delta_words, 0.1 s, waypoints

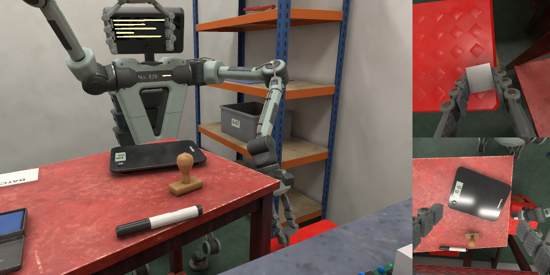R -145 2 701, 3 100 5, 91 -5 40, 116. L 210 474 682, 25 89 -38, -82 -1 -58, 35. Camera 978, 0 28 96, 100 2 0

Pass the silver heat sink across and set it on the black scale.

R right 24 down 6 near 10 tipaway 10 cw 11 tipright 6 L left 5 up 63 near 2 tipnear 4 cw 3 tipleft 11 close 10
